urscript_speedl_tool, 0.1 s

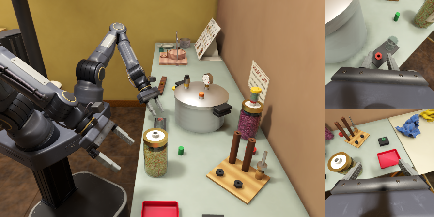R -118 494 554, 75 64 -17, -22 0 -98, 110. L -24 648 1038, 48 70 -52, -74 1 -67, 41. Base. Camera 723, 0 52 86, 100 0 0

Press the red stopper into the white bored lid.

speedl(in_tool([0.000, 0.000, 0.000, 0.00, 0.00, 0.00]), a=5) # right
rq_move(0) # right
speedl(in_tool([-0.005, 0.002, 0.000, 0.00, 0.00, 0.00]), a=5) # left
rq_move(160) # left
set_base([0.000, 0.000, 0.00])
